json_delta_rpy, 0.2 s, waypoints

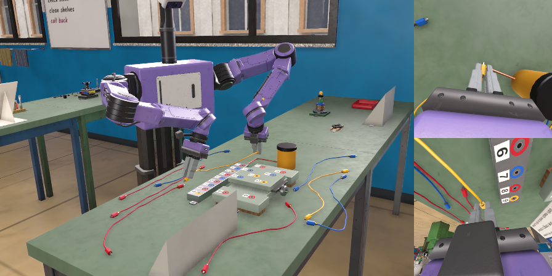R 331 -88 67, 9 -42 -90, 96 27 -3, 12. L 249 304 60, -29 32 -90, 80 59 -5, 12. Base. Camera 1517 -715 605, -82 49 -29, 52 85 -3

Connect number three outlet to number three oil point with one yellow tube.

{"right": {"position": {"x": 0.0, "y": 35.9, "z": 15.7}, "rotation": {"roll": 11.0, "pitch": 3.1, "yaw": 1.3}, "grip": 0.00}, "left": {"position": {"x": 55.5, "y": -37.0, "z": 19.7}, "rotation": {"roll": -9.9, "pitch": -6.3, "yaw": -1.0}, "grip": 0.00}}
